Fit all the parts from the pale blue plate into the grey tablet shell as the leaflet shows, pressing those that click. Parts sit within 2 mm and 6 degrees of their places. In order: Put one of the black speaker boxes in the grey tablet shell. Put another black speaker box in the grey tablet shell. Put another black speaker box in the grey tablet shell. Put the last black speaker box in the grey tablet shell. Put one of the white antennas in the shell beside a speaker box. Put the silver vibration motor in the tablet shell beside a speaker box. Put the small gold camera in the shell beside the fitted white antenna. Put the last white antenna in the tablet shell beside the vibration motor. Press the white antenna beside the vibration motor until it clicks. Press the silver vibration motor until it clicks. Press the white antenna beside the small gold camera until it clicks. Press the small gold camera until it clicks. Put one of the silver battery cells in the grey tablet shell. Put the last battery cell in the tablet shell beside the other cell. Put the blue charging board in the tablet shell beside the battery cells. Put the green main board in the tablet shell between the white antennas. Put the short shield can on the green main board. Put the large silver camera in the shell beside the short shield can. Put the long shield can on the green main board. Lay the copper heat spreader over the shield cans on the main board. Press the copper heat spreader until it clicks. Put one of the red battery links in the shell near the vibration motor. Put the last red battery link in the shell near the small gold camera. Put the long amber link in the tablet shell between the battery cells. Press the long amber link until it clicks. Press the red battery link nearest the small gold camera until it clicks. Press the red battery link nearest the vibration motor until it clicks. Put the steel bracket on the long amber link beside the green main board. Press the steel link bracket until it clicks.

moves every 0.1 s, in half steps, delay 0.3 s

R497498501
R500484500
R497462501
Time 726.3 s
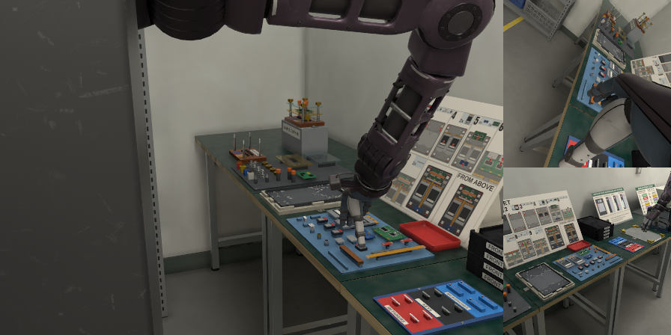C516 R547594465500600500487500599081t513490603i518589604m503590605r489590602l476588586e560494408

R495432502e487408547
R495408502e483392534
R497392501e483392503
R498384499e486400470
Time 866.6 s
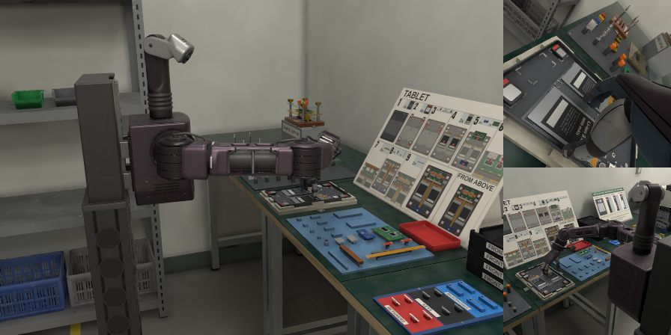C516 R542629624500600500466500594060t513503604i520575606m505575605r492534555l482533549e530580541

Ri500501500m500499500
Rt500497500i498504500m499489497
Rt500492500i496509500m499471485
Rt500489499i494511498m499467469
Rt500490499i495508498m500475466
Ri498505499m501489476
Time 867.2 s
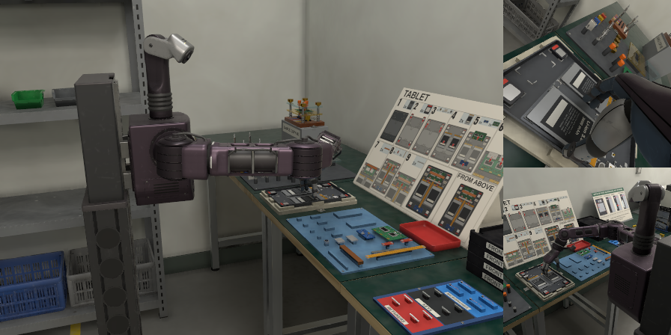C516 R542629624500600500466500594060t513502605i520577606m505572605r492534555l482533549e530580541

Ri499502499m501497488
Ri499500500m501499494
Rm500500497
hold
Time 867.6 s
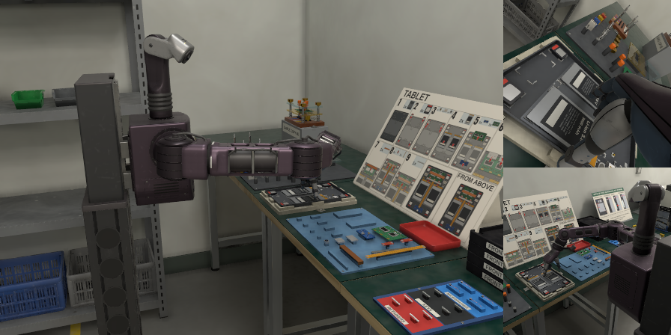C516 R542629624500600500466500594061t513490603i514589604m505537569r492534555l482533549e530580541

R501500494t500507500i500493500e500496496
R509498473t500513497i500488496e502494479
R519498449499502502500t500515490i500488492e500498457
R532498424t500513487i500488487e500504444
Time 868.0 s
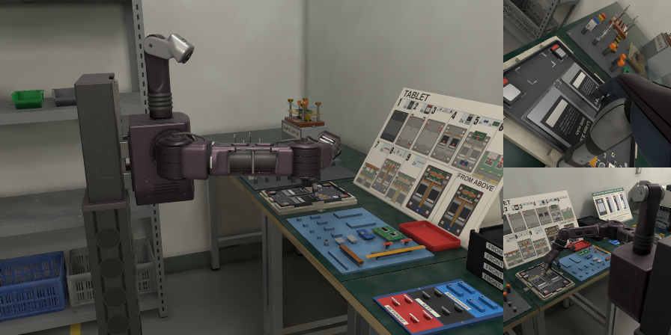C516 R542629624500600500466500594060t513490603i513589604m505537563r492534555l482533549e530580541

R539494410501502503500t500511490i500490491e494500429
R542498400499504502500t501511495i501490495e492506428
R544496397499504502500t501510498i501491499e487502428
R544500397498504504500t501511500i501488500e488506440
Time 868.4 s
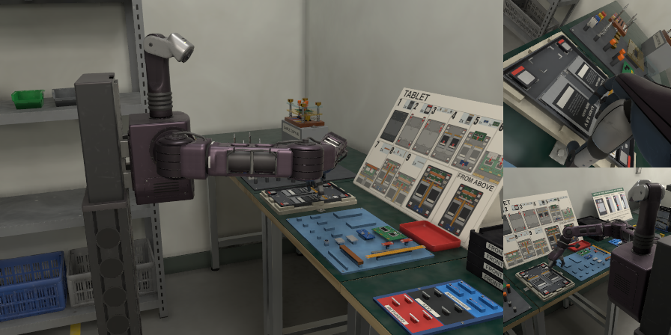C516 R546628614499600500467500594035t513507595i513572596m505537563r492534555l482533549e530579533

R546496398498504504500t501508500i501492500e487498446
R545496399i501495500
R547496396497504501500t500504500i500497500
R548498394499504502500t499495499i500496499m500500499
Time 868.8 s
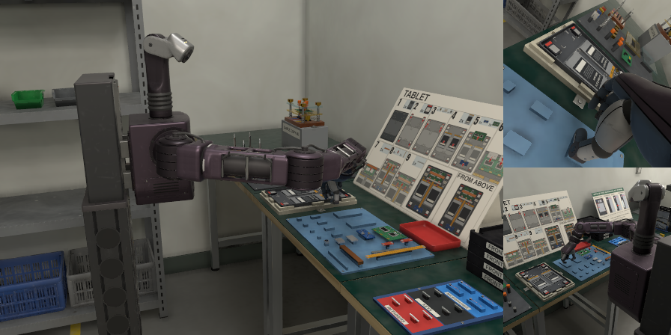C516 R554628596498600500469499595018t514518590i514561592m505537563r492534555l482533549e527580519

R542502400498504504500t499495500i500498500m500500499e490490475
R538510412t500499500e494488486
R532518429497502501500t501503499i501498499r500500499e499492497
R519532458t501505500i500501500m500500501r500499500e502504505
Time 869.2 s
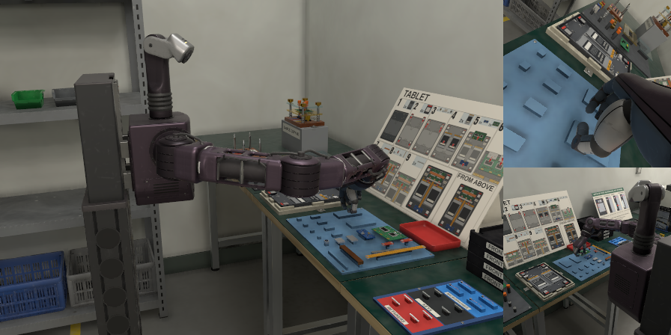C516 R565628572496600499472499596008t514524591i515553592m505536562r492534555l482533549e525580510

R506532483498502499500t500501499i500499499
R499520497t500500501i499501500
Rt500501500i500498500
R499498502t500504499i500496499m500500498r500501498l501500499
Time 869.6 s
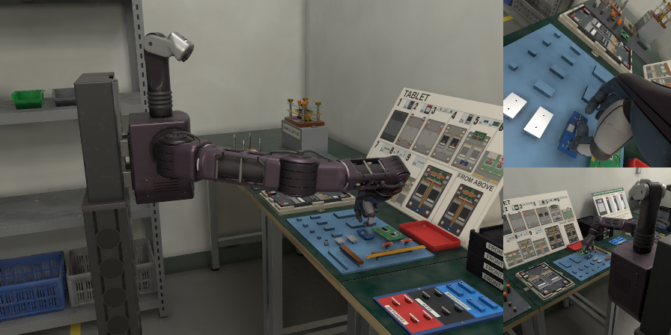C516 R572632557494600499474499596007t515524590i515552591m505536562r492534555l482533549e524579509

Rt501505498i501495498m500500497r500500497l501500498
Rt500500501i500502500m500500501r500500501l500500501
R497502501t500499501i499504501m500500502r500500502
R496508500
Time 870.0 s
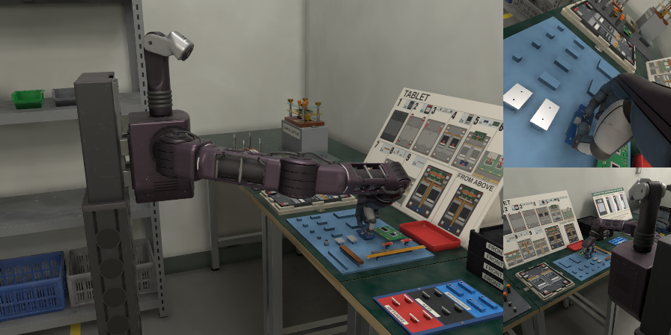C516 R572634557495600499474500597006t515525590i515551591m505536562r492533555l482533549e524580509

R496512500t500499500
R497512501
R497508501
hold
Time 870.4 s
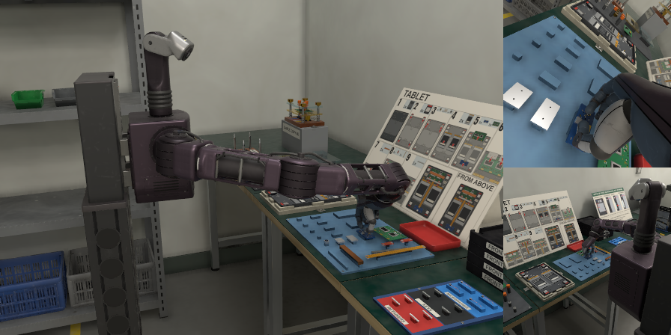C516 R572635557495600499474500597005t515527590i515552591m505536562r492534555l482533550e524581509

hold
hold
Rt500505500i501496500
hold
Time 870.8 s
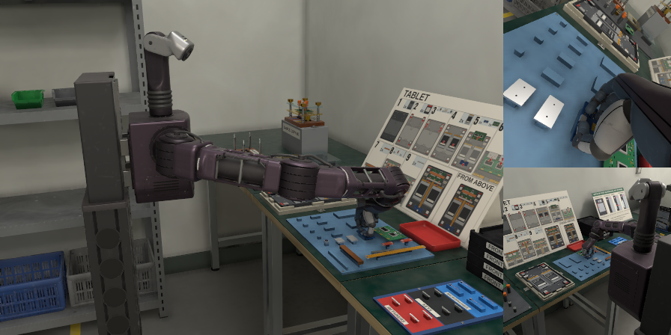C516 R572637556495600499474500597006t515526590i515553591m505536562r492534556l482533550e524582509

Ri501495500
Rt500503500i500495500
Ri500495500
Rt500500499i500499499
Rt501503497i501497497m500500498r500500498l500500498
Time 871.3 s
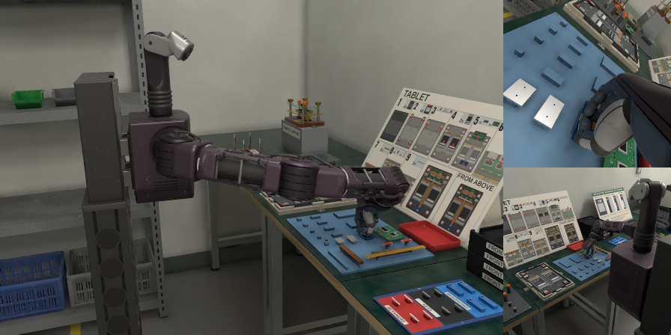C516 R572637556495600499474500597000t515531590i516549591m505536562r492534556l482533550e524582509

Rm500500497l501500498
R498496504t501505498i501495498r500500497
R496484503m500500497l501500498
R492474507m500500497r500500498
